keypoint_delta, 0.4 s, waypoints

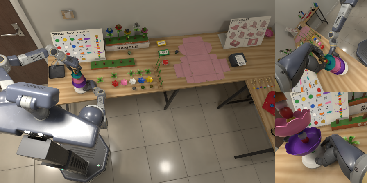R -312 1650 764, -77 64 7, 9 0 100, 33, tips 16 14 124, 15 80 125, 7 44 74, -10 40 66, -21 39 60. L -350 1383 765, 0 100 0, -99 0 10, 22, tips 16 -29 124, 24 -65 126, 6 -66 125, -10 -43 56, -22 -42 51. Base. Camera 1685, 8 91 40, 100 -8 0

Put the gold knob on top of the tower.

R500506498502501516500500487t492508499i499500501m500500500r500500500l501500499 L500500502527500520475500483t500491498i499504499m500506498r500500500l500500500 B500500500
